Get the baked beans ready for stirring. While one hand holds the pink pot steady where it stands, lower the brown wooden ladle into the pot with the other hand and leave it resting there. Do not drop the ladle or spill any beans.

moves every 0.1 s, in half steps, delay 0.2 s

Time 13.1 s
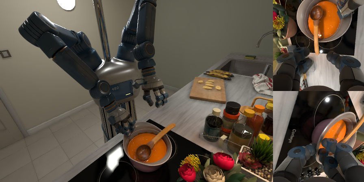C529 R482614364545586474581449472002t500488615i515516617m485509620e411505387 L516583376515591462440539570036t500530615i515471617m485471617e516479448

L502498504
hold
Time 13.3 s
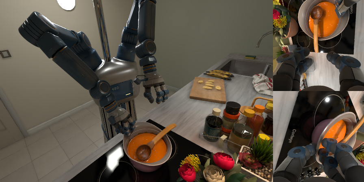C529 R481614364545586474581449472002t500488615i515516617m485509620e411506387 L517582379513590459440541569036t500530615i515471617m485471617e515475452

hold
Rt499510493i504496498m499492496
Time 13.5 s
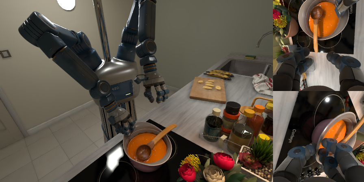C529 R481614364545586474581449472002t500488615i515516617m485509620e411505387 L517582379513590459440540569036t500530615i515471617m485471617e515475452

Rt499510494i502496498m499493497
Rt500504498i502498500m500497499
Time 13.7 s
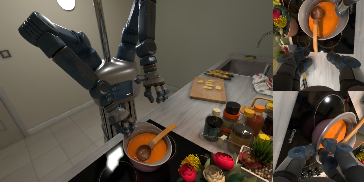C529 R481614364545586474581449472002t500488615i515516617m485509620e411505387 L517582379513590459440540569036t500530615i515471617m485471617e515475452

R498500502t500499500i500501500m500501500
Rt500499500m500502499
